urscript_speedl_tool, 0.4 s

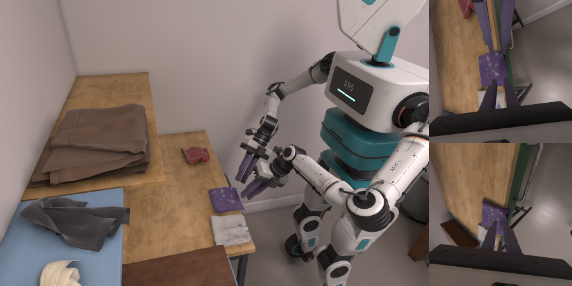R 130 755 871, -43 77 -48, 80 57 20, 20. L 146 756 780, -53 84 12, 84 50 21, 20. Base. Camera 1575, 1 55 83, 100 -3 0

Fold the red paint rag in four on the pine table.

speedl(in_tool([0.029, -0.029, -0.045, -0.09, 0.00, -0.23]), a=5) # right
rq_move(202) # right
speedl(in_tool([0.013, -0.004, -0.023, -0.03, 0.04, -0.01]), a=5) # left
rq_move(208) # left
set_base([0.000, 0.000, 0.000])
